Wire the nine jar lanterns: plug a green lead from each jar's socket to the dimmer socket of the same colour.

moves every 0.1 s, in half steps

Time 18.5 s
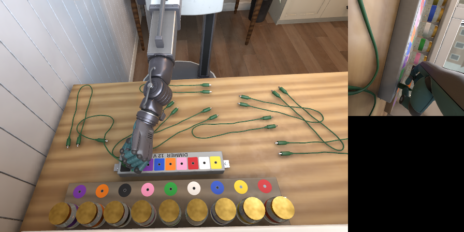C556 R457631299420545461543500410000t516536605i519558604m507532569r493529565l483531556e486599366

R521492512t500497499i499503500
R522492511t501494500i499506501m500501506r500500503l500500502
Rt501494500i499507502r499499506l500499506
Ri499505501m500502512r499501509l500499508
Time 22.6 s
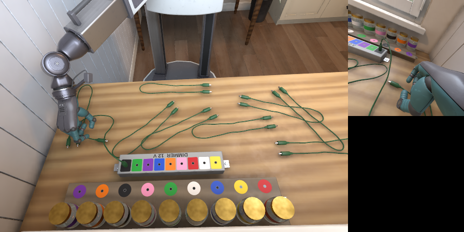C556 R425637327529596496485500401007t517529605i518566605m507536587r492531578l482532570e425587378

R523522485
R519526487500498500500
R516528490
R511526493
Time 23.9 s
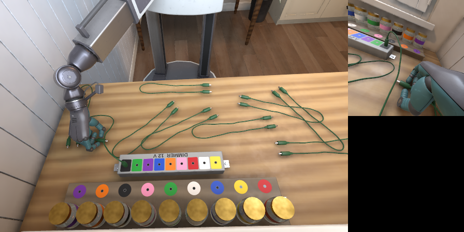C556 R430646325529596496487500401002t518532604i518563605m507536587r492531578l482532570e429594375

Ri501495499
Rt500502500i501495499
Ri501495499
Rt500498500i500499500
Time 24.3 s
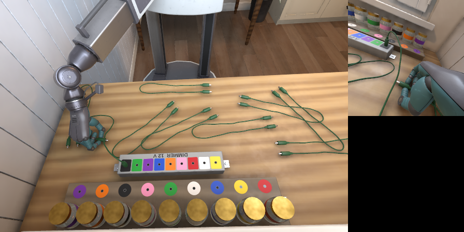C556 R430646325529596496487500401000t518534604i519559604m507536587r492531578l482532570e429594375

Rt500504497i500495497m500499498r500500497l501500499
Rt501511494i502490493m500498496r500499496l501499497
Rt502515491i503486490m500498496r500499496l502499496
Rt501511494i502489493m500498496r500499496l502499496
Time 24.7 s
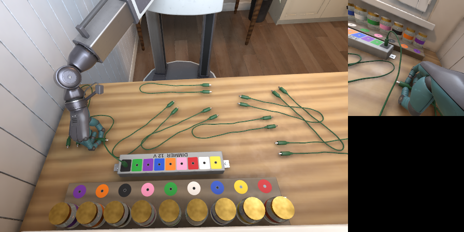C556 R430646325529596496487500401000t518536603i520557603m507534583r492530575l483531567e429594375

Rt501509496i500491495m500498496r500499496l502500496
Rt500506497i501494497m500498496r500499496l501499496
Ri501493497m500499496r500499496l501499496
Rm500499496r500499496l500499496
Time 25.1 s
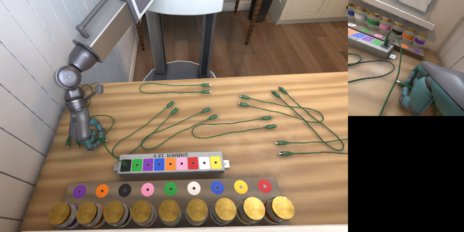C556 R430646325529596496487500401000t518536604i519558604m507532579r492529571l484530562e429594375

Rm500499496r500499496
Ri502492495m500499496r500499496
Rm500499496r500499496l501501498
hold
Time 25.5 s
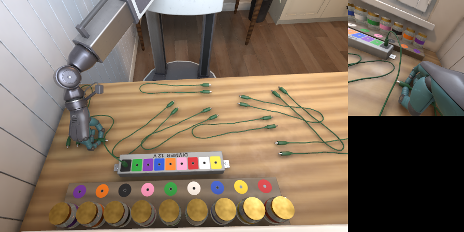C556 R430646325529596496487500401000t518536604i520559604m507531574r492528567l484530558e429594375

Rm500500497r500500497
Rl500501499
hold
R502488494500498503500m500501498r500501498
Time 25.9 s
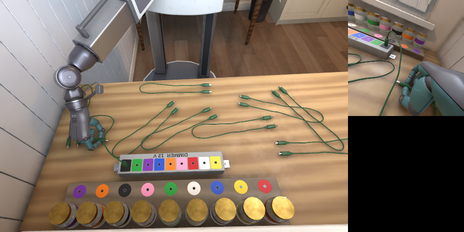C556 R430646325529596496487500401000t518536604i520559604m507532572r492528566l483531557e429594375

R510468485501496508500
R515458479502494517500
R516464474503492528500r499500498
R516474474502490535500
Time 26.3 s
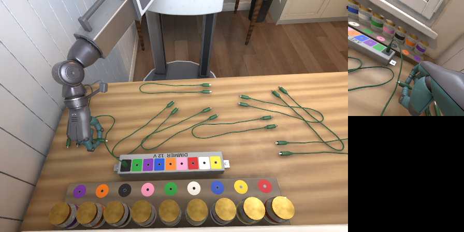C556 R433639320514599499492500400000t518536604i520559604m507532570r492529565l483531556e434587371

R518480476502488538500
R518484476502488538500
R519484474500488537500
R520484473499486536500
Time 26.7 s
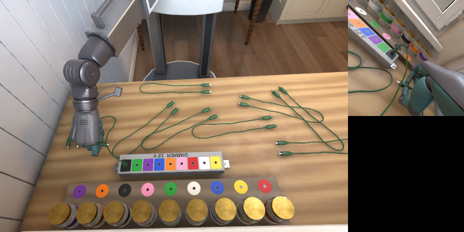C556 R435635315487599500501500400000t518536604i520559604m507532570r492528565l483531556e446582366

R519484471499486536500
R520486470498486537500
R523486470496486536500
R525488466496484536500
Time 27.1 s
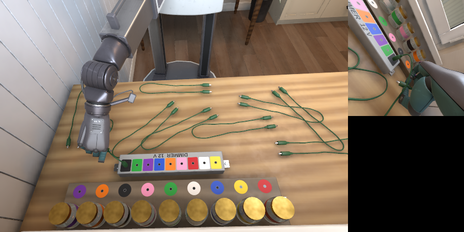C556 R439631309462592496511500401000t518536604i520559604m507532570r492528565l483531556e458581362

R524488465495482535500
R528486461493482533500
R529484459492480532500
R533484454492478532500
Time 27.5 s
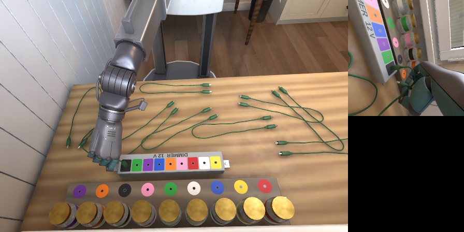C556 R444628300442580485525500403000t518536604i520559604m507532570r492528565l483531556e468582358

R535484449490476531500t500507496i501490494
R539484444491474526500t500509495i501489493
R541484438491472521500t500507496i501490494
R543488439493472515500t501509495i502489494
